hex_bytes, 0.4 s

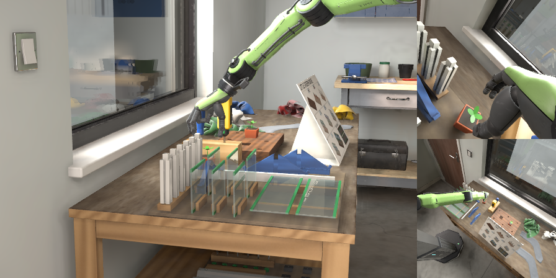R -2 322 1731, -1 100 0, -100 -1 -6, 61, tips 15 9 124, 24 84 125, 7 84 125, -10 40 66. Base. Camera 451, 0 19 98, 100 0 0

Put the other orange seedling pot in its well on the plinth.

8017FAA087F67F97FE5EB800800800800800800800800800800800800800800800
